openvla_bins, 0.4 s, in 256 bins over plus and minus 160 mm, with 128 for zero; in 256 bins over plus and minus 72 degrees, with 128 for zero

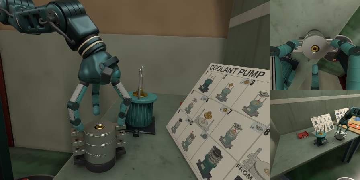R -88 69 380, -4 97 23, -99 -8 13, 90, tips 0 -53 152, 46 27 152, -46 27 153. Base. Camera 287, 5 -97 -23

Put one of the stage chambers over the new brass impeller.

126 149 133 128 128 129 156 128 128 128 128 128 128 128 128 128 128 128 128
